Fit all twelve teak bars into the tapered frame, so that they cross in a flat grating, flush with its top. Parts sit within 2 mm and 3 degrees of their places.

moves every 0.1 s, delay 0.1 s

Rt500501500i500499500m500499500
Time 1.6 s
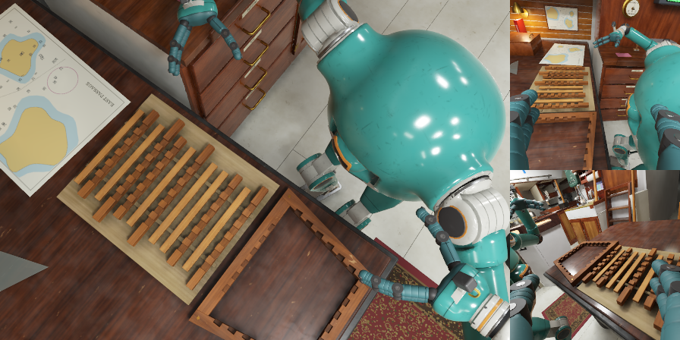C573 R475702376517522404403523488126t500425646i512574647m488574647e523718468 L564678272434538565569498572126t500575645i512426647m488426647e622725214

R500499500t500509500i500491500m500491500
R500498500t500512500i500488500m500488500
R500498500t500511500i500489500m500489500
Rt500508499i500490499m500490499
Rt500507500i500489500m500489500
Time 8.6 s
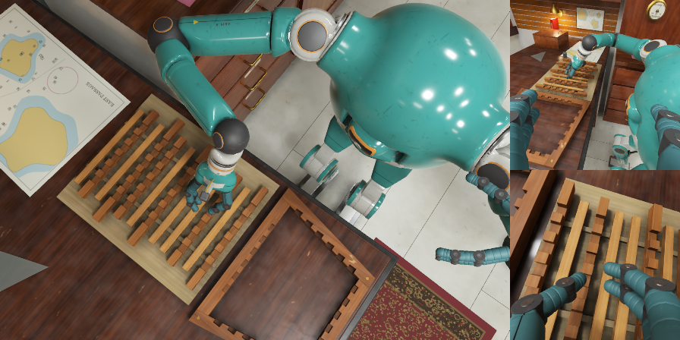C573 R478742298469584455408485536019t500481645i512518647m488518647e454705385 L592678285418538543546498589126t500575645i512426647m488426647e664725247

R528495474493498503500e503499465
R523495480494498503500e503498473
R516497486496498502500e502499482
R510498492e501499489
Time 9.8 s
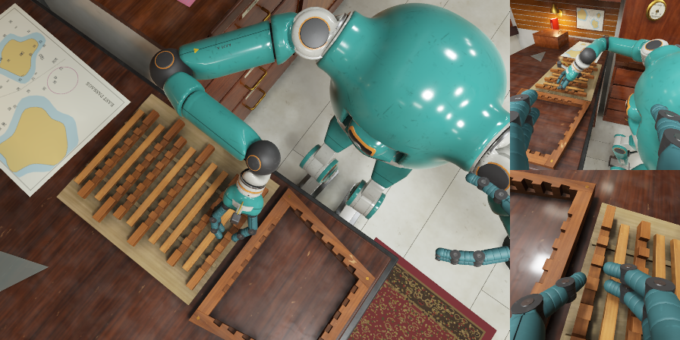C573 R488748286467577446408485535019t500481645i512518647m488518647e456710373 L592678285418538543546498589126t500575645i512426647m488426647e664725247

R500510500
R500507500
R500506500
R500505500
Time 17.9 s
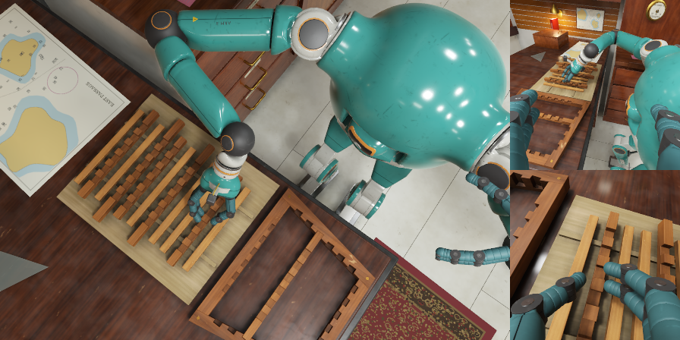C573 R474747297467577445407485534020t500481646i512518647m488518646e454700392 L592678285418538543546498589126t500575645i512426647m488426647e664725247

hold
hold
hold
R500506499500501500500
R499512498
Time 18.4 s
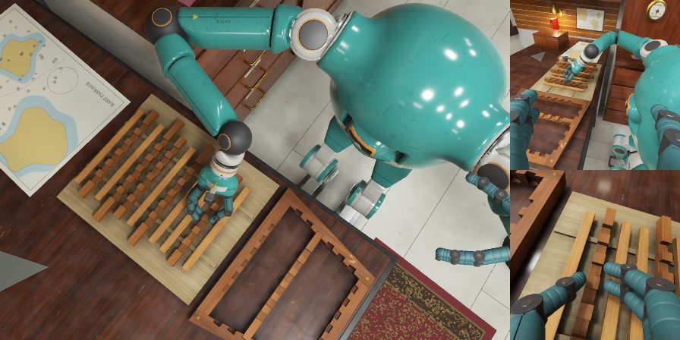C573 R474748297467577445407485535020t500481646i512518647m488518646e454700393 L592678285418538543546498589126t500575645i512426647m488426647e664725247

R499512499
R500508500
R500504500
R500503500
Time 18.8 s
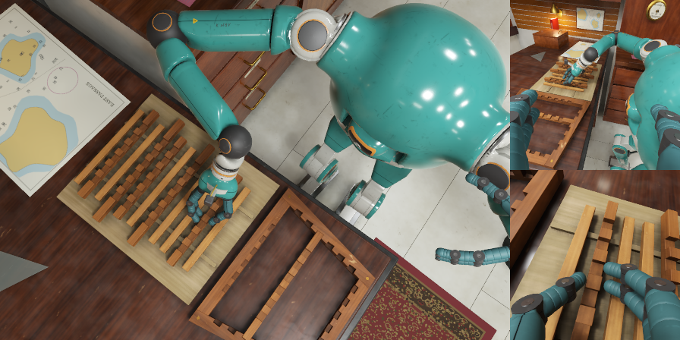C573 R474752297466577446408485535020t500481646i512518647m488518646e454703393 L592678285418538543546498589126t500575645i512426647m488426647e664725247

R500502500501500500500
hold
hold
Rt500503500m500496501
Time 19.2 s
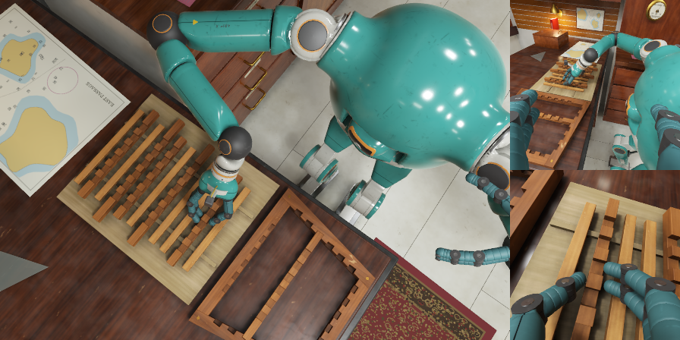C573 R474753297466577446408484535019t500481646i512518647m488517647e454703392 L592678285418538543546498589126t500575645i512426647m488426647e664725247

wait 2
Rm500496500
Rt500502500m500494499
Rt500503500m500493498
Rt500504499m500492497
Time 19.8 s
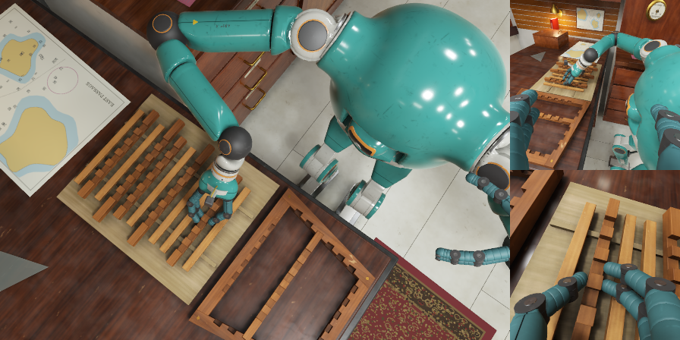C573 R474753297466577446408484535015t500483646i512518647m488513647e454703392 L592678285418538543546498589126t500575645i512426647m488426647e664725247

Rt500505499m500492497
R500500500t500506498
Rt500506497
hold
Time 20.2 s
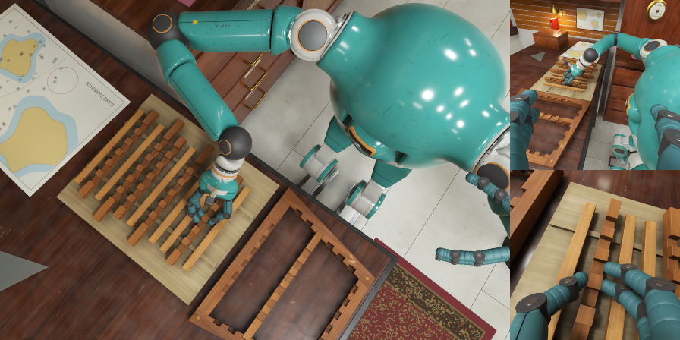C573 R474753297466577446408484535014t500484646i512518647m488513647e454703392 L592678285418538543546498589126t500575645i512426647m488426647e664725247

hold
R500492500
R501485499
R507480493
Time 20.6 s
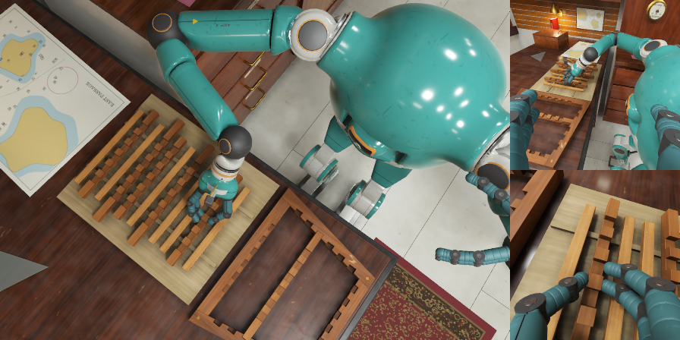C573 R474749297466577446408484535014t500484645i512518647m488513647e454701392 L592678285418538543546498589126t500575645i512426647m488426647e664725247

R516481487
R526486478499500499500e501502463
R534492472
R538495469499500499500
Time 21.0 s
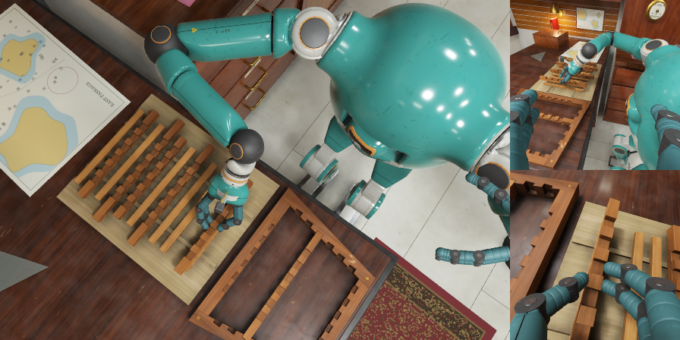C573 R486743287467577446407486535014t500484645i512518647m488513647e454702377 L592678285418538543546498589126t500575645i512426647m488426647e664725247

R539498469499500498500
R539499469
R539499468499500498500
R539500468499500498500
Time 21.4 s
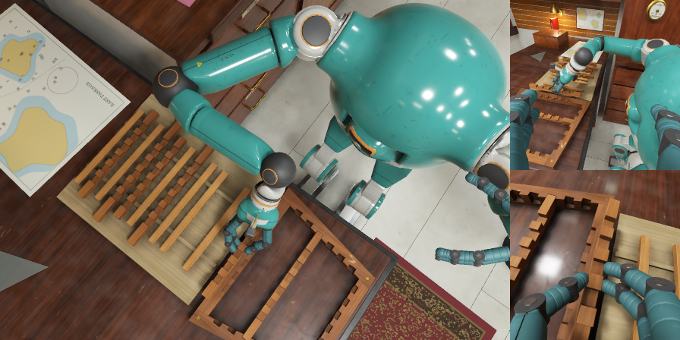C573 R501743275469578445407488535014t500484645i512518647m488513647e462708354 L592678285418538543546498589126t500575645i512426647m488426647e664725247

R539501469499500498500
R539500469499500498500
R538500469499500498500
R538502469
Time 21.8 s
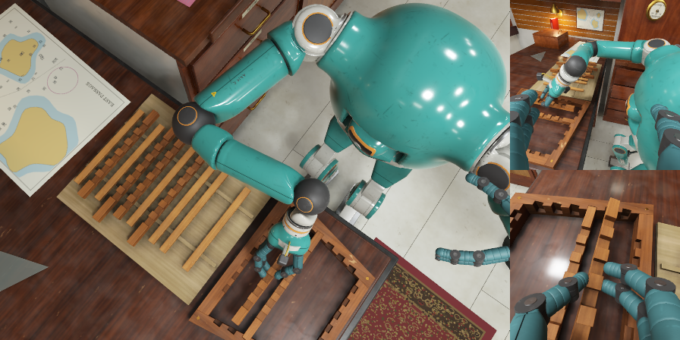C573 R521743260472578444407492536014t500484645i512518647m488513647e474710336 L592678285418538543546498589126t500575645i512426647m488426647e664725247

R537502470499500499500
R533503474499500499500
R527505479499499499500
R519507485
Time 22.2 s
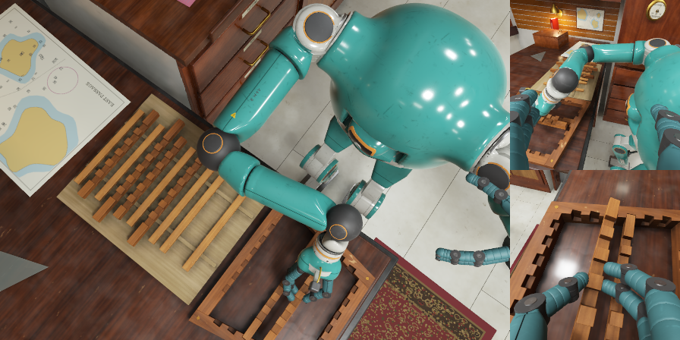C573 R533745250473578444407493536014t500484645i512518647m488513647e487710324 L592678285418538543546498589126t500575645i512426647m488426647e664725247

R512507490
R506504495
hold
hold
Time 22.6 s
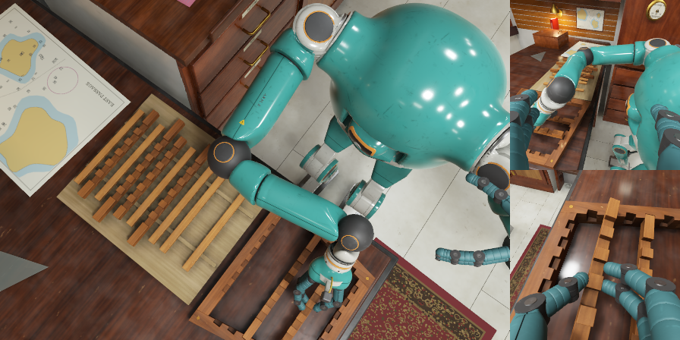C573 R537746248473578444407493535014t500484645i512518647m488513647e490711322 L592678285418538543546498589126t500575645i512426647m488426647e664725247

hold
R501503501501500501500
R502505502502500502500
R501505502
R500504501501500501500
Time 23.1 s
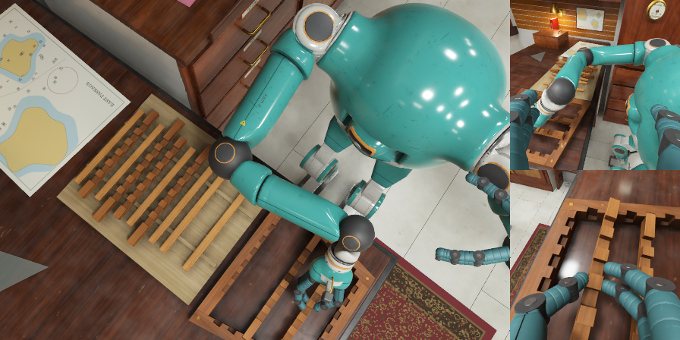C573 R537748248472578445407491535014t500484645i512518647m488513647e491712321 L592678285418538543546498589126t500575645i512426647m488426647e664725247

R499503499500500501500
hold
R500501500499500501500
R500502501
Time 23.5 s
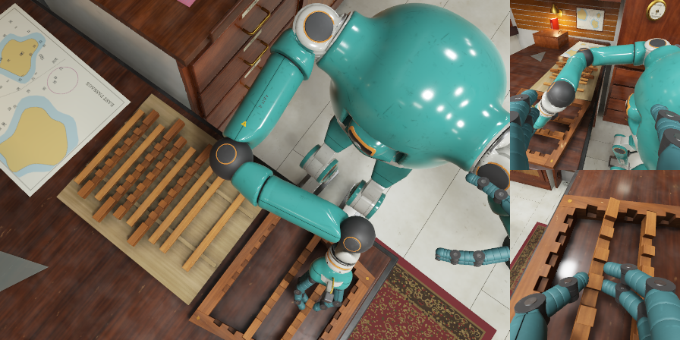C573 R537749248470578445407490535014t500484645i512518647m488513647e491712321 L592678285418538543546498589126t500575645i512426647m488426647e664725247

hold
R498501501
hold
R499501501501500501500
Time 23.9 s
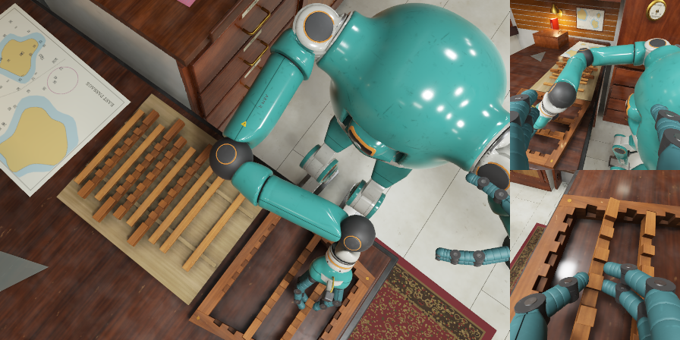C573 R536749248470578444407490535014t500485645i512518647m488513647e491712322 L592678285418538543546498589126t500575645i512426647m488426647e664725247

R501501500502500503500
R501503499504500505500
R502507499504500506500
R502509499503500505500
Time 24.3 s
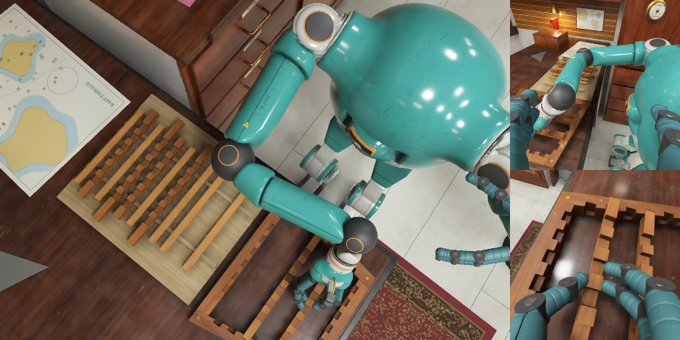C573 R537751248466578447408483535014t500484645i512518647m488513647e494711319 L592678285418538543546498589126t500575645i512426647m488426647e664725247

R501507499502500503500
R500505500
hold
hold
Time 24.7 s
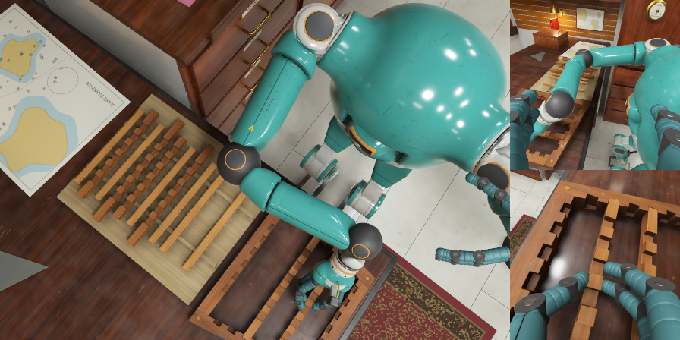C573 R537754248463578449408479534014t500484645i512518647m488513647e495712319 L592678285418538543546498589126t500575645i512426647m488426647e664725247

hold
Rt500500501m500499500
R500498500t500500501m500499500
R499490501t500499500i500502500m500501500e497486499
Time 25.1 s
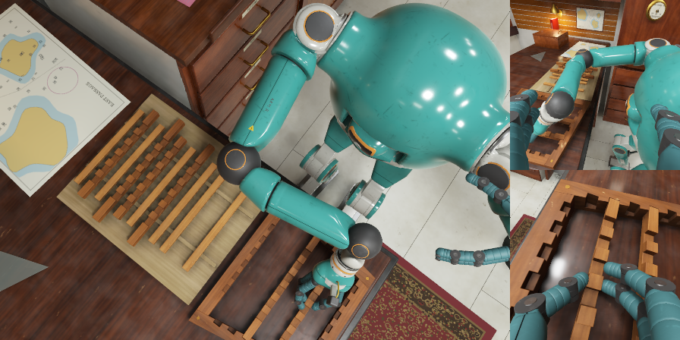C573 R537753248463578449408479534015t500483646i512518647m488514648e495712319 L592678285418538543546498589126t500575645i512426647m488426647e664725247

R495482503t500498499m500502500e492476500
R484479512t500499499i500501500e482479508
R474483522i500499500m500505500e471488518
R465487528500500499500t500499500m500504499
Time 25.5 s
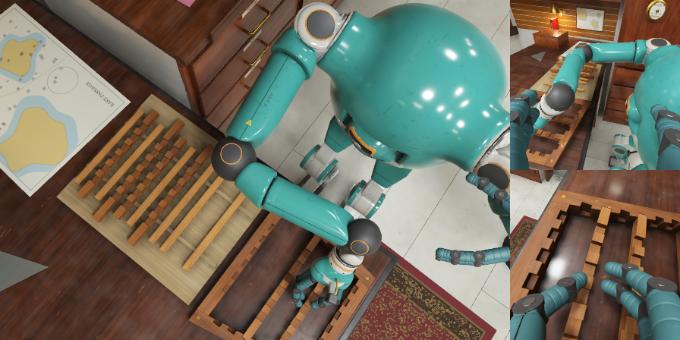C573 R531745253463578449408479534018t500482645i512519647m488516648e488703322 L592678285418538543546498589126t500575645i512426647m488426647e664725247

R460493532m500503499
R457496534m500501499
R457499534500500500500
R457499534
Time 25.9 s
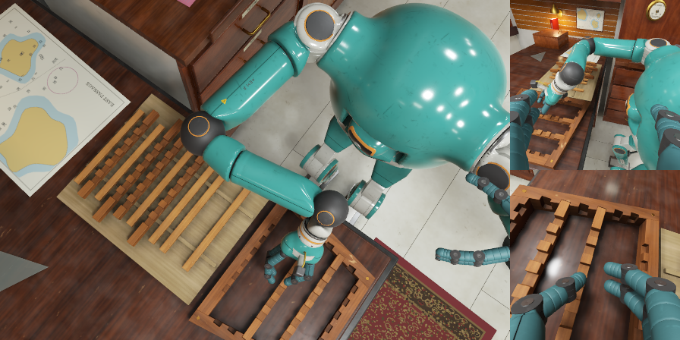C573 R512743267464578448408480534020t500481645i512518647m488518647e470702339 L592678285418538543546498589126t500575645i512426647m488426647e664725247

R457500534499501500500
R458500534
R458500534500500499500
R457500534500500499500e481496561
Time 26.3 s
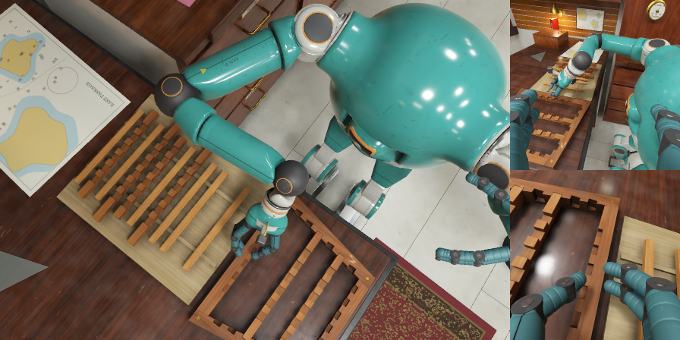C573 R494743281464577447408481535020t500481645i512518647m488518647e458700362 L592678285418538543546498589126t500575645i512426647m488426647e664725247

R457500533
R457500533499500500500
R457500534
R458500534
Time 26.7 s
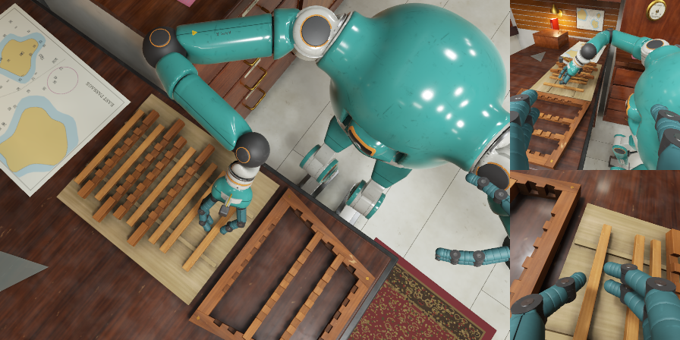C573 R477743294465577447408482535020t500481645i512518647m488518647e453695390 L592678285418538543546498589126t500575645i512426647m488426647e664725247

R458499534
R457500534499501499500
R456500534
R457500534499500500500
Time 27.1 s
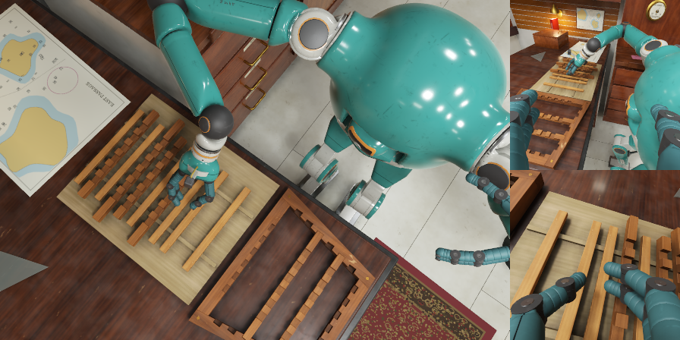C573 R458743308465576446408483536020t500481645i512518647m488518647e458685413 L592678285418538543546498589126t500575645i512426647m488426647e664725247

R457499534
R457500534499500500500
R457500533
R457501534
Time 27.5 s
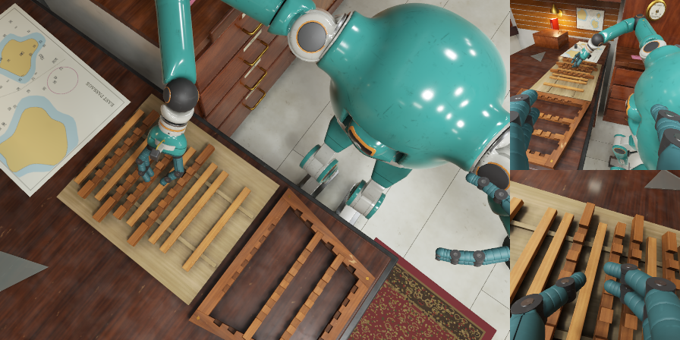C573 R437743324465576445408483535020t500481645i512518647m488518647e467674427 L592678285418538543546498589126t500575645i512426647m488426647e664725247

R457503533
R461504530499501500500
R467506525
R477508518
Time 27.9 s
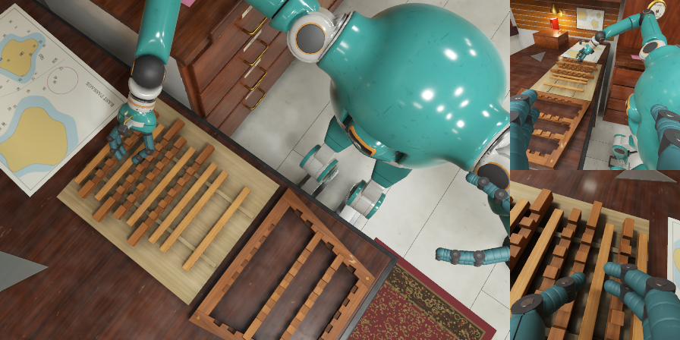C573 R422745336465575444408484536020t500481645i512518647m488518647e471670431 L592678285418538543546498589126t500575645i512426647m488426647e664725247

R485508512
R493506506
hold
hold
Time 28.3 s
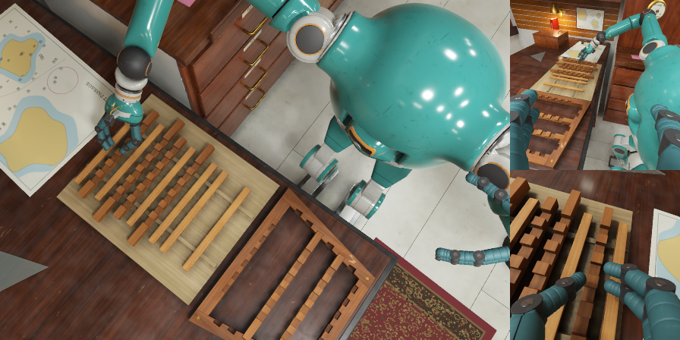C573 R416748340465575444408484536020t500481645i512518647m488518647e471670431 L592678285418538543546498589126t500575645i512426647m488426647e664725247

hold
R500507498
R499513496501499500500
R499513497
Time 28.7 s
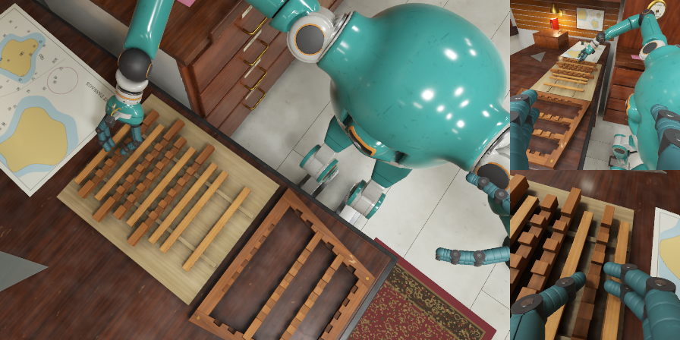C573 R416750339466576445408484535020t500481645i512518647m488518647e470672430 L592678285418538543546498589126t500575645i512426647m488426647e664725247

R499508499
R501505500
R501503500
R500502500
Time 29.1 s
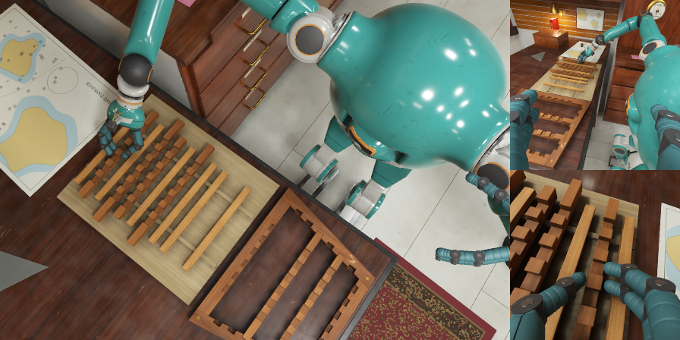C573 R416753339466576445408484535020t500481645i512518647m488518647e469673429 L592678285418538543546498589126t500575645i512426647m488426647e664725247

hold
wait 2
Rt500503500m500496501
hold
hold
